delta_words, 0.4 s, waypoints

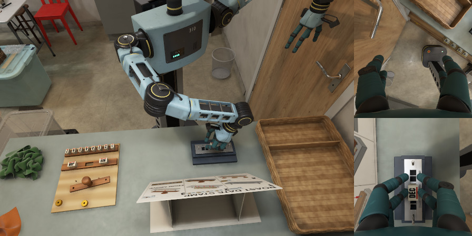R 113 781 448, -43 90 -2, -5 0 100, 15, tips 19 -16 131, 19 15 131, -19 17 131, -19 -16 131. L 507 516 778, 0 100 0, -84 0 -55, 112, tips 19 66 131, 19 -66 131, -19 -66 131, -19 66 131. Base. Camera 863, -4 80 60, 100 5 0

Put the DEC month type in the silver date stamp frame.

R down 13 near 1t500500500i500500500m500484494r500516494 L right 0 tipaway 0 B500500500
